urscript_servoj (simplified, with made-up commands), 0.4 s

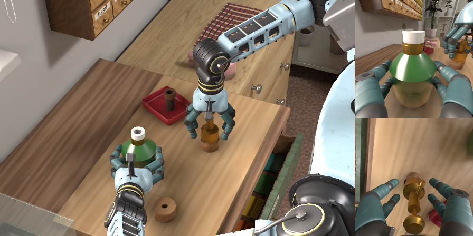R joints 83 62 -100 113 -99 77 -147, 428 -247 75, 0 0 -100, 94 33 0, 59, tips 18 -37 131, 19 38 131, -19 37 131, -19 -38 131. L joints 64 22 -105 70 -140 -25 -62, 546 -94 72, 34 -93 -16, -94 -34 0, 76, tips 19 44 131, 19 -48 131, -19 -47 131, -19 45 131. Torso joints 764. Camera 22 765 1073, 33 -67 -66, -91 -42 -2
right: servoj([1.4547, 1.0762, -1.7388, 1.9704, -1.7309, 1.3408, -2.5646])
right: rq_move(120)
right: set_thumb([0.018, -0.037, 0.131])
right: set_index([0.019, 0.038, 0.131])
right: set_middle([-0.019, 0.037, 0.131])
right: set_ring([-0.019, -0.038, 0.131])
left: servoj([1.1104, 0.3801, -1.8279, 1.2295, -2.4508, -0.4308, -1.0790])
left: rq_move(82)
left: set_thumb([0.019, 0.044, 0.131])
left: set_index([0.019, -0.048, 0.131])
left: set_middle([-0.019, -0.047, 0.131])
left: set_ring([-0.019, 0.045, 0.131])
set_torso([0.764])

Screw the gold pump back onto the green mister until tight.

right: servoj([1.4499, 1.0771, -1.7418, 1.9704, -1.7374, 1.3332, -2.5636])
right: rq_move(138)
right: set_thumb([0.018, -0.030, 0.131])
right: set_index([0.019, 0.031, 0.131])
right: set_middle([-0.019, 0.030, 0.131])
right: set_ring([-0.019, -0.031, 0.131])
left: servoj([1.1104, 0.3806, -1.8281, 1.2297, -2.4506, -0.4321, -1.0780])
left: rq_move(116)
left: set_thumb([0.019, 0.008, 0.124])
left: set_index([0.019, 0.007, 0.115])
left: set_middle([-0.019, 0.006, 0.115])
left: set_ring([-0.019, -0.007, 0.115])
